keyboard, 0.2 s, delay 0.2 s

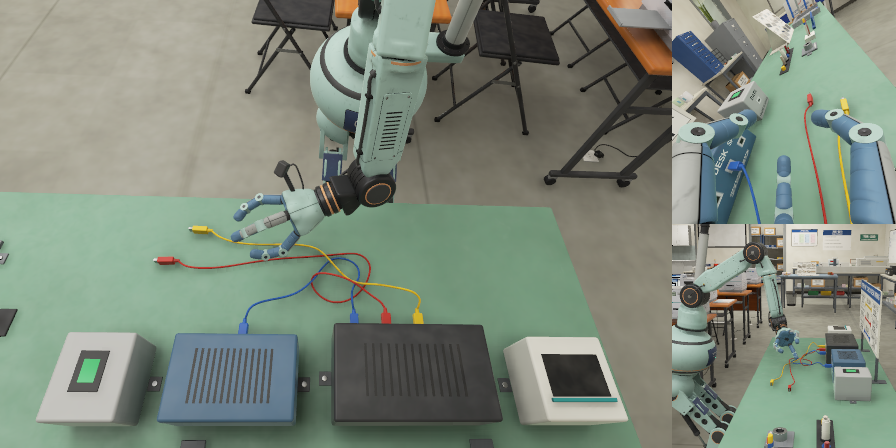R -133 598 342, -90 29 -32, 8 84 54, 70, tips 0 -43 146, 37 22 147, -37 21 147. Base. Camera 713, 5 85 53, 100 -6 0

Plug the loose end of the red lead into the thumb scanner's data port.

> a52 f14 w8 k6 e10 l9 x1
